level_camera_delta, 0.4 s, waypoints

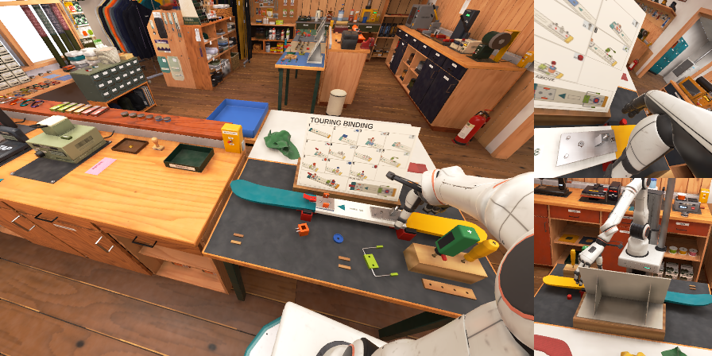R 522 587 419, 5 100 1, 75 -5 66, 136, tips 21 -15 175, 34 147 178, 9 148 178, -14 57 93, -30 56 85. Base. Camera 700, 0 70 71, 100 0 0

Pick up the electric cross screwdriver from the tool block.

R493443476499494501471t500516502i500478501m500479501r500500500l500500500 B500500500
